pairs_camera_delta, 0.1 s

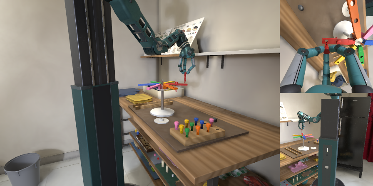R 300 -138 1055, -1 98 22, -81 -14 56, 14, tips 0 -15 151, 14 8 151, -13 7 151. Base. Camera 401, -3 -98 -21

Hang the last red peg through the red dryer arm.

position x=+2 y=+5 z=+0 rotation rx=-0.6 ry=-0.1 rz=+0.6 grip=-14 thumb thumb_x=+0 thumb_y=+17 thumb_z=-10 index index_x=-23 index_y=-14 index_z=-16 middle middle_x=+23 middle_y=-12 middle_z=-15 | base forward=+0 left=+0 turn_left=+0.0
